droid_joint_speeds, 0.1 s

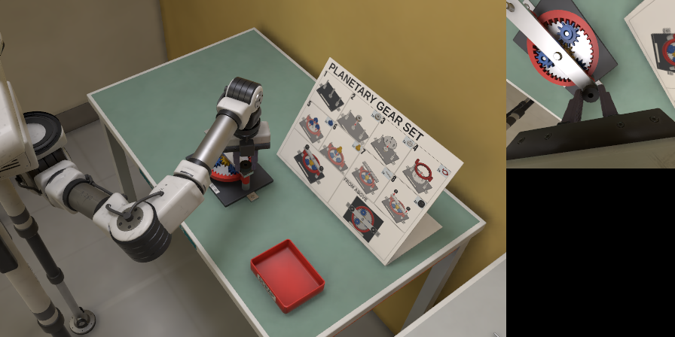R joints 73 102 -76 108 -74 99 -33, 676 -136 958, 0 0 -100, 95 -33 0, 29. Torso joints 552. Base. Camera 311 -909 1932, 29 59 -76, 90 -44 0

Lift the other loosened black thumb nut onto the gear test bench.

[-0.05, -0.19, 0.12, -0.02, -0.13, 0.17, -1.93, 1.00, 0.002, 0.000, 0.000, 0.00]
